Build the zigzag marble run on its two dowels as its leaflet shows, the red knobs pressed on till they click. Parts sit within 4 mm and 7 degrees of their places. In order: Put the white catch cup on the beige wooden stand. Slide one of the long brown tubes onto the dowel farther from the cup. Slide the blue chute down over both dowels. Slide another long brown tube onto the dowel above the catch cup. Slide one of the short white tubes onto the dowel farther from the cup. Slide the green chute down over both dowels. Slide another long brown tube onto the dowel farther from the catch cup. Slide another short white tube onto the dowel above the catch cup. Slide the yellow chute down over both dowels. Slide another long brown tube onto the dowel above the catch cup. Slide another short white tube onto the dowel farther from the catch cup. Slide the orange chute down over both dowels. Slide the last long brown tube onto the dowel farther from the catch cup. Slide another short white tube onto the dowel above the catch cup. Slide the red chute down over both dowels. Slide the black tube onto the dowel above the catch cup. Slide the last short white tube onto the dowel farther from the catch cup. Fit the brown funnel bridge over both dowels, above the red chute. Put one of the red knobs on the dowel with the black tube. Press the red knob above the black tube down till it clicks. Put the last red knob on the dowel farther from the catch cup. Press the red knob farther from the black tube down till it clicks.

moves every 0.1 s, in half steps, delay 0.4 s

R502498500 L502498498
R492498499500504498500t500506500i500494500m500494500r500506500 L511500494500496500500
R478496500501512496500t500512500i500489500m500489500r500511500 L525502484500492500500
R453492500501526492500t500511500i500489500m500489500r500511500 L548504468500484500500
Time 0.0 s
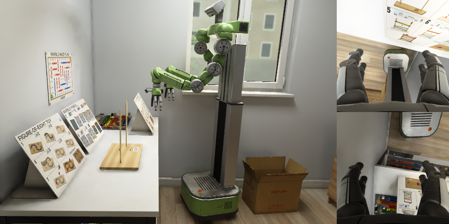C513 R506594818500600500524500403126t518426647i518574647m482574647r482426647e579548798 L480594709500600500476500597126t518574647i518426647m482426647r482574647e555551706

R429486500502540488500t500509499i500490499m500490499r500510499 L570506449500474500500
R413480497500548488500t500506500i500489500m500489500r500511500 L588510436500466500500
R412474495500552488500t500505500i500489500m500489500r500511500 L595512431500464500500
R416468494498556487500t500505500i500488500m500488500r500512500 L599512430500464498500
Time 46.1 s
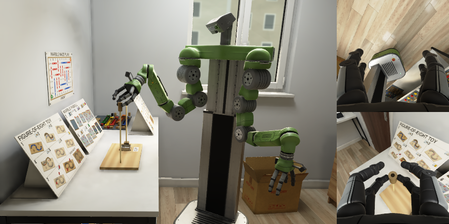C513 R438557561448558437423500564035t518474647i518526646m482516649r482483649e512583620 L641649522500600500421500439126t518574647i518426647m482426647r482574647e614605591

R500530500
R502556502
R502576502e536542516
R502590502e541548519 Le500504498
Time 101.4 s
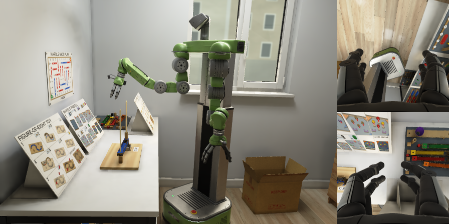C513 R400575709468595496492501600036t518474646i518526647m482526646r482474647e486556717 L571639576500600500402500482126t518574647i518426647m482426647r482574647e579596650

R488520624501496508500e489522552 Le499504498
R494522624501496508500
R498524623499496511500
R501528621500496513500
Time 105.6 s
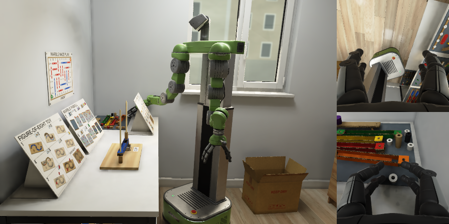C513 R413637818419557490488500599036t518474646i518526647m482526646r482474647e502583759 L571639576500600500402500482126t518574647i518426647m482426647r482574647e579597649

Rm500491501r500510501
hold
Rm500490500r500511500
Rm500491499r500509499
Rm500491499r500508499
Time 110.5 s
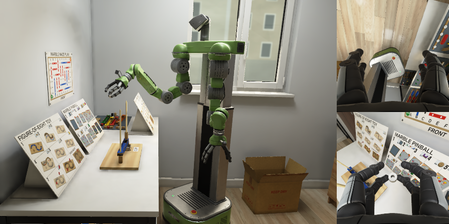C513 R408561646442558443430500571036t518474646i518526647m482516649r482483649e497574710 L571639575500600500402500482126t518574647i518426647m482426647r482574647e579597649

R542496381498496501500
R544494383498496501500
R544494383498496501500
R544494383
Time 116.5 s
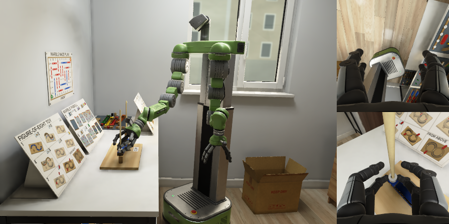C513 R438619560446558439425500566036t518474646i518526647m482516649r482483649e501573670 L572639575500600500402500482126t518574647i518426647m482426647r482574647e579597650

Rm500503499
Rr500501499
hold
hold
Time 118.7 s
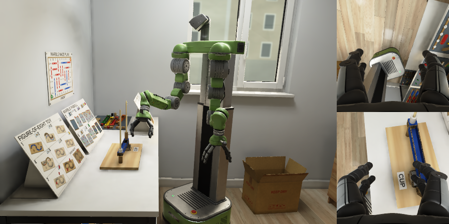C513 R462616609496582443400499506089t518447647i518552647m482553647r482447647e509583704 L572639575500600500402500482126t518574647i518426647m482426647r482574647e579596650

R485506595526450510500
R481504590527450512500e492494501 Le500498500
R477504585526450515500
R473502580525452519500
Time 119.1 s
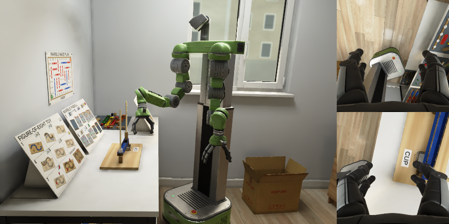C513 R463618630511591461405498469089t518447647i518552647m482553647r482447647e509581708 L572639575500600500402500482126t518574647i518426647m482426647r482574647e579596650

R474504576523454520500
R473502567521458520500e512496511
R479502551516468516500e512494511
R488502533510478511500e509500508
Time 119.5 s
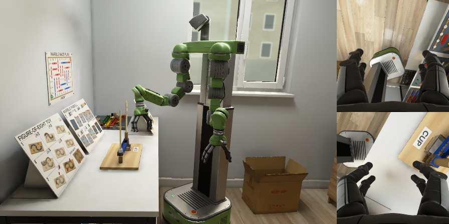C513 R459619649513598482423499437089t518447647i518552647m482553647r482447647e508579709 L572639575500600500402500482126t518574647i518426647m482426647r482574647e579596650

R495502516e506504504
R498500507503496503500
hold
hold
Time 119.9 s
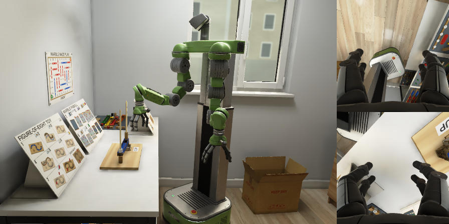C513 R454620663502600498444499417089t518447647i518552647m482553647r482447647e510579712 L572639575500600500402500482126t518574647i518426647m482426647r482574647e579596650

hold
hold
R502500499
hold
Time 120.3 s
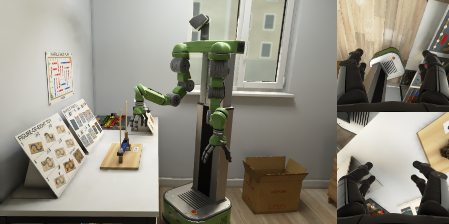C513 R453620665499600500449500414089t518447647i518552647m482553647r482447647e510579712 L572639575500600500402500482126t518574647i518426647m482426647r482574647e579596650

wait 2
B499499502
B496496510
B492491522
B487486534
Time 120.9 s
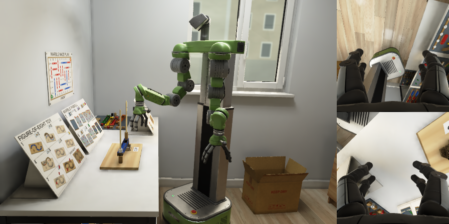C513 R453621665499600500449500414089t518447647i518552647m482553647r482447647e510579712 L572639575500600500402500482126t518574647i518426647m482426647r482574647e579596650

B483482545
R502498506 B480478555
B477474563
B475471569
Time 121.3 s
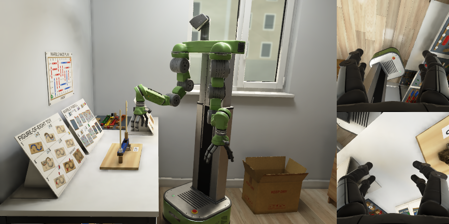C513 R455621663499600501452500412089t518447647i518552647m482553647r482447647e510579713 L577640578500600500402500478126t518574647i518426647m482426647r482574647e581596652

B473469575
L498498502 B472468579
B472467581
B472467581
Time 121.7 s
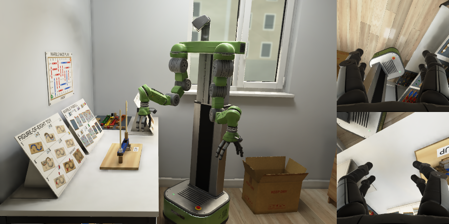C513 R463620658499600500468500405089t518447647i518552647m482553647r482447647e509579716 L597640595500600500407500462126t518574647i518426647m482426647r482574647e588596667

B472467579
B473469575
B475471569
B477475563
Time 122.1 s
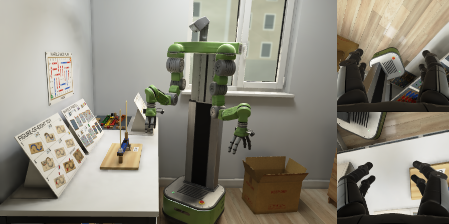C513 R475620653499600500490500400089t518447647i518552647m482553647r482447647e507579720 L620639623500600500419500442126t518574647i518426647m482426647r482574647e594596690

B480478554
B484482545
B488486534
B492491523
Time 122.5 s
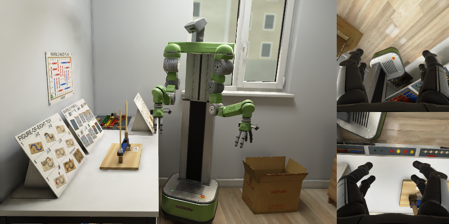C513 R486620651499600500512500401089t518447647i518552647m482553647r482447647e503579723 L635639653500600500433500426126t518574647i518426647m482426647r482574647e596596714

B496496510
hold
hold
hold
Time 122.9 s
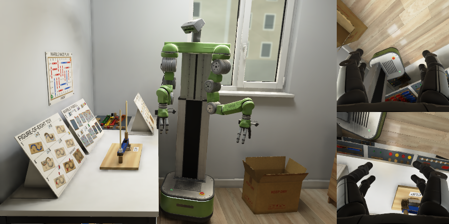C513 R493620651499600500524500403089t518447647i518552647m482553647r482447647e501579725 L640639671500600500442500418126t518574647i518426647m482426647r482574647e594596728

hold
hold
R480494503500498496500
R459488501503498490500
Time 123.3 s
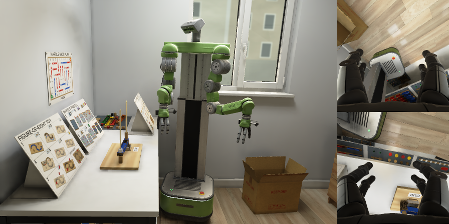C513 R494621651499600500525500403089t518447647i518552647m482553647r482447647e501579725 L641640672500600500443500418126t518574647i518426647m482426647r482574647e593596730

R427478503504496484500e476464481 Le500502500
R398472506506496480500e464444474 Le500504500
R383468514507500479500e454432472 Le500504500
R377468524507504479500e446438470 Le500504500
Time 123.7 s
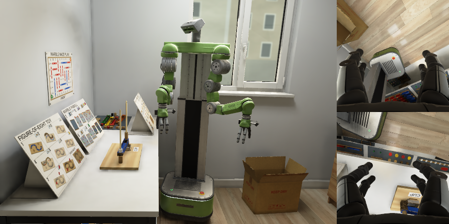C513 R491620651501600500526500403089t518447647i518552647m482553647r482447647e500579725 L641639672500600500443500418126t518574647i518426647m482426647r482574647e593596730

R376470535503510481500
R379472543504516484500
R384474555504520488500
R388474564502524492500
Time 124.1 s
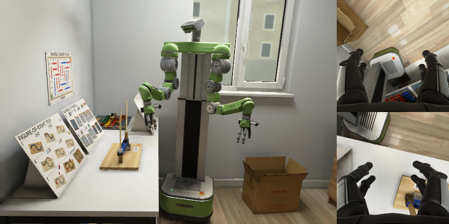C513 R470614653516599505527500404089t518447647i518552647m482553647r482447647e493569719 L641639672500600500443500418126t518574647i518426647m482426647r482574647e593596730

R394478574501530494500
R400480579500534496500
R407484585501536498500
R412486587501536498500e460494529
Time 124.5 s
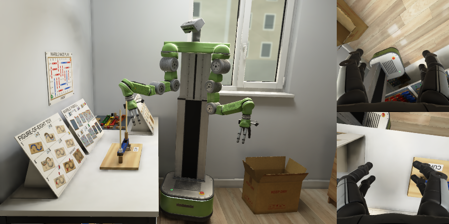C513 R445609663529596504515500401089t518447647i518552647m482553647r482447647e481559716 L641639672500600500443500418126t518574647i518426647m482426647r482574647e593597730

R418488588502538501500e464496531
R425488588501538503500e467494533
R432490588501538503500e473496535
R437492591503538504500e473500535
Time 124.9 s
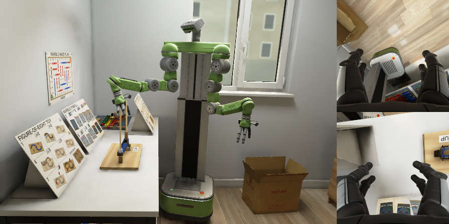C513 R424605679533594496490499401089t518447647i518552647m482553647r482447647e471553720 L641639672500600500443500418126t518574647i518426647m482426647r482574647e593597730

R439494592503538504500e475498535
R441496591502538505500e477494535
R445498593503538506500e479498536
R449500595506538505500e479506536
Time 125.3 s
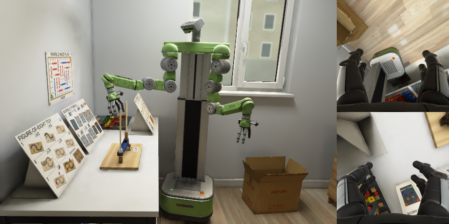C513 R408603697531594487463500407089t518447647i518552647m482553647r482447647e463552727 L641639672500600500443500418126t518574647i518426647m482426647r482574647e593597730

R451502594506536505500
R453506595505536507500
R453508595507538508500
R455510596508538506500
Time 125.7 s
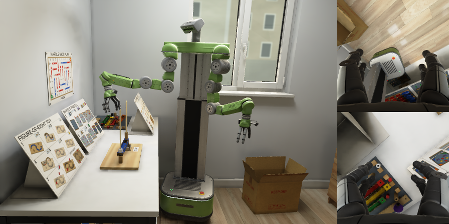C513 R396603717524595481438500421089t518447647i518552647m482553647r482447647e458551735 L641639672500600500443500418126t518574647i518426647m482426647r482574647e593597730

R458514598510536507500
R460518599512536508500
R462522600512536508500
R463524598514536507500
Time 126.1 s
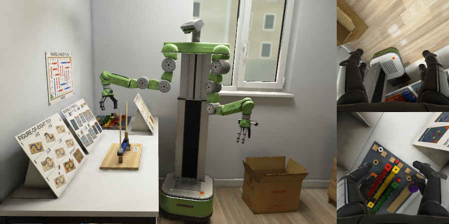C513 R385604737515597480419500441089t518447647i518552647m482553647r482447647e453552743 L641639672500600500443500418126t518574647i518426647m482426647r482574647e593597729

R466530597517534507500
R467536598517534507500
R471540595517534507500
R476538586520530506500
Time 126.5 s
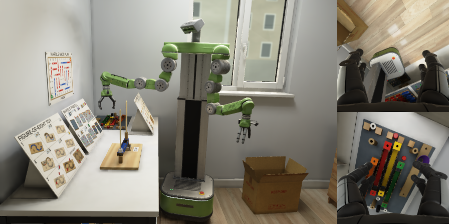C513 R376609758507598484407500464089t518447647i518552647m482553647r482447647e447554752 L641639672500600500443500418126t518574647i518426647m482426647r482574647e594597729

R481530562516522504500
R490520537512512504500
R495510518507506504500
R499504506
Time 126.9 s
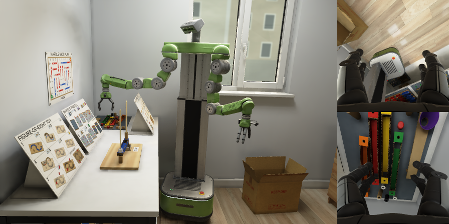C513 R369617779502600494401501488089t518447647i518552647m482553647r482447647e442555759 L641639672500600500443500418126t518574647i518426647m482426647r482574647e594597729

R500500500
hold
hold
hold
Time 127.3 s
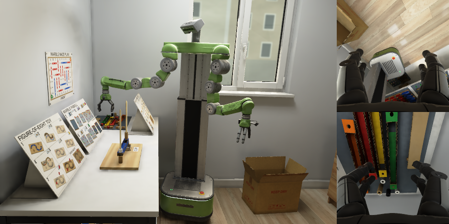C513 R367621787500600500400500497089t518447647i518552647m482553647r482447647e440556762 L641639673500600500443500418126t518574647i518426647m482426647r482574647e594598729

hold
R504498497
hold
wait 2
R514506498501500494500
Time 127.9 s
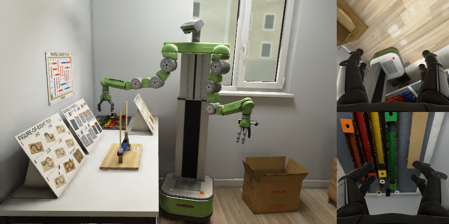C513 R366621787499600501400499497089t518447647i518552647m482553647r482447647e440556762 L641639672500600500443500418126t518574647i518426647m482426647r482574647e594597729

R530516498499500488500e503510499
R544526498499502484500
R553534498499502479500
R548538498501500480500
R538542500499500484500
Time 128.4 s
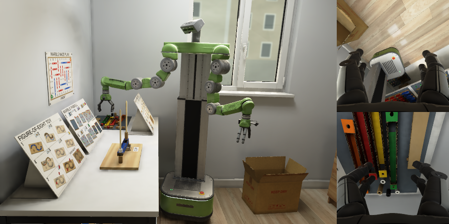C513 R368621787501600501400501497089t518447647i518552647m482553647r482447647e440556762 L641639672500600500443500418126t518574647i518426647m482426647r482574647e594597729

R521542499
R506538501
R502526501
R500514500e500506500 Le498484504
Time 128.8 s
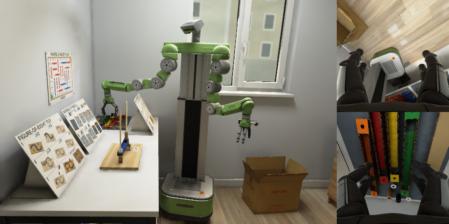C513 R377628786514599501401514498089t518447647i518552647m482553647r482447647e441559761 L641639672500600500443500418126t518574647i518426647m482426647r482574647e594598729

R494504499
R488500498
R480500499
R478498500
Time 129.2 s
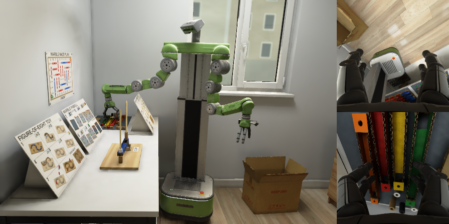C513 R380636786518598500402518498089t518447647i518552647m482553647r482447647e441561762 L640639673500600500443500418126t518574647i518426647m482426647r482574647e594598729

hold
R496496498
R503490499
R504482500
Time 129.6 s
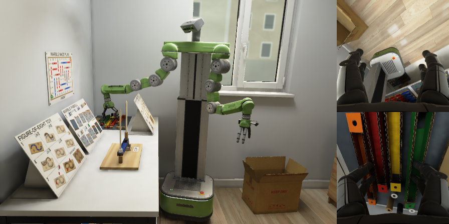C513 R377637786518598500402518498089t518447647i518552647m482553647r482447647e437558762 L641639673500600500443500418126t518574647i518426647m482426647r482574647e593596730

R504478500
R503476499
hold
hold
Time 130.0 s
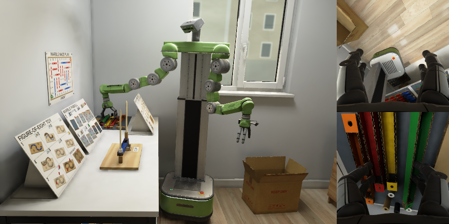C513 R375637786518598500402518498089t518447647i518552647m482553647r482447647e436557763 L641639673500600500443500418126t518574647i518426647m482426647r482574647e593596730

R502498501
hold
hold
hold
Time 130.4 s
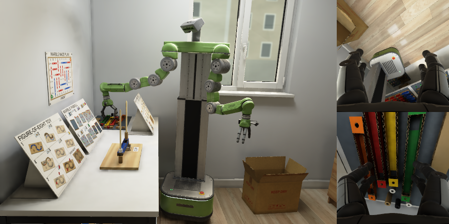C513 R376633786517598500402517498089t518447647i518552647m482553647r482447647e437556762 L641639672500600500443500418126t518574647i518426647m482426647r482574647e593596730

R501494498t500508500i500495500m500495500r500504500
R501490498t500514500i500489500m500490500r500510500
R503486499i500488500m500489500r500511500
R502482501i500488500m500489500r500511500
R498480499i500488500m500488500r500511500
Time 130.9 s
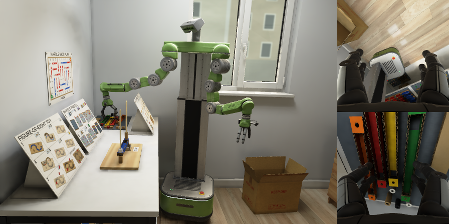C513 R376633786518598500402518498089t518447647i518552647m482553647r482447647e437556762 L641639673500600500443500418126t518574647i518426647m482426647r482574647e593596730

R495480497501500503500t500503500i500488500m500488500r500512500
R491482495500500504500t500508500i500488500m500488500r500512500
R489486494499500506500t500512500i500495500m500494500r500506500
R486486493501500507500t500511500i500495500m500494500r500506500
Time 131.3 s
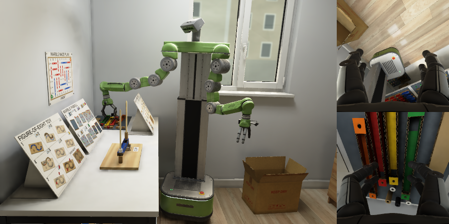C513 R375630786517598500402517498064t518461647i518541647m482542647r482458647e437556762 L641639672500600500443500418126t518574647i518426647m482426647r482574647e593596730

R486488493501500507500t500504499i500492498m500491498r500509498
R485488494501500507500t500512496i500477493m500476493r500524493
R485488494501500507500t500501500i500500501m500499500r500501500
R483488493501500507500i500506502m500506502
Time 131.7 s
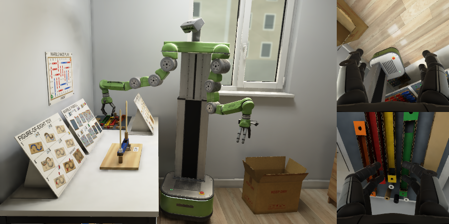C513 R373627785514599500401514498043t518469647i518528647m482529647r482471647e437555762 L641639672500600500443500418126t518574647i518426647m482426647r482574647e593596730

R483488493500500509500
R483486493500498509500
R486486493501498507500i500502500r500498500
R486488493499500506500m500501500
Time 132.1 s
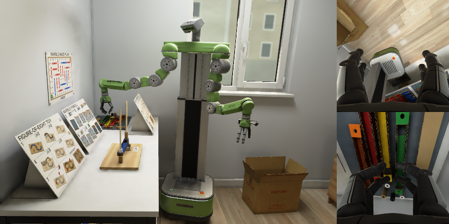C513 R369625784510600501400510498018t518479645i518514644m482513644r482486644e437555761 L641639672500600500443500418126t518574647i518426647m482426647r482574647e593596730

R488490494499500506500
R491492495500500504500
R495494497500500504500
R498496499
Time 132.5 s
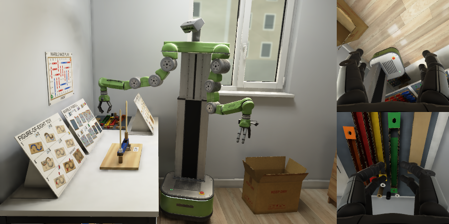C513 R365622783504600501400504497033t518475646i518524647m482524647r482476647e437554760 L641639672500600500443500418126t518574647i518426647m482426647r482574647e593596730

hold
hold
hold
R504510500
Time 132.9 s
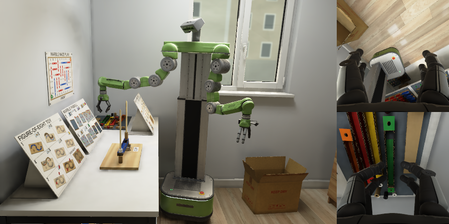C513 R363621782501600501400501497034t518475646i518525647m482525647r482475647e437554760 L641639672500600500443500418126t518574647i518426647m482426647r482574647e593596730

R507522499500502500500
R511538501
R512548502500502500500
R512554502
R506550501
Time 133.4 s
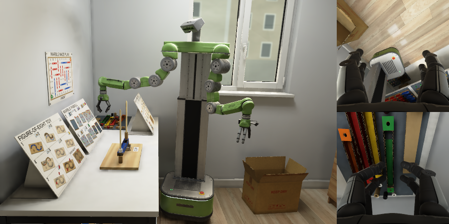C513 R363621782500600501400500497034t518475646i518525647m482525647r482475647e437555760 L641639672500600500443500418126t518574647i518426647m482426647r482574647e593596730

R503542499
R500530500
R497520501
R494510499
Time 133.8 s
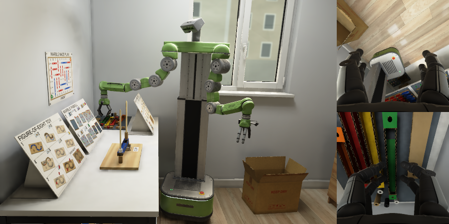C513 R365631782501600500400501499034t518475646i518525647m482525647r482475647e438558760 L641639672500600500443500418126t518574647i518426647m482426647r482574647e593596730

R494506499
R496502500e496504500
Re500508500
R500498500
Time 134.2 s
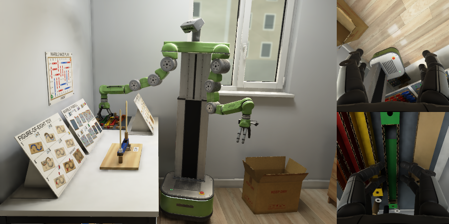C513 R365639782501600501400501499034t518475646i518525647m482525647r482475647e436559760 L641639672500600500443500418126t518574647i518426647m482426647r482574647e593596730

hold
hold
hold
Rt500502500i500497500m500497500r500503500
